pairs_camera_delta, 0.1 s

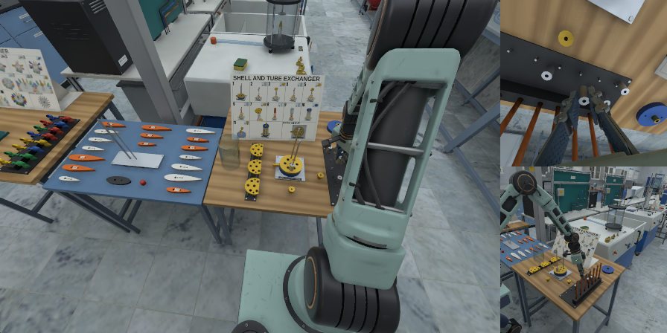R 378 -36 791, 25 44 87, -51 -70 50, 17. Base. Camera 704, 0 -59 -81

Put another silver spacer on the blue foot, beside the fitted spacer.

position x=-33 y=-30 z=-31 rotation rx=-0.5 ry=+4.2 rz=+5.4 grip=-9
